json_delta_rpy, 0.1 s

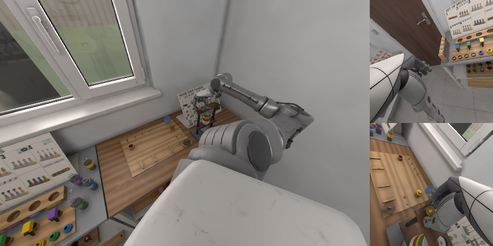R 256 -710 277, 0 0 -100, 100 5 0, 26, tips 15 29 134, 26 71 136, 7 71 135, -10 46 60. L 451 510 373, 0 0 -100, -100 0 0, 104, tips 9 10 133, 25 -112 135, 6 -113 135, -11 -113 131. Base. Head -66 44. Camera 84 -75 774, 29 -66 -70, -91 -40 0

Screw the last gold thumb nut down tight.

{"right": {"position": {"x": 0.2, "y": 0.5, "z": 0.6}, "rotation": {"roll": 0.0, "pitch": 0.0, "yaw": 10.5}, "grip": 0.28}}
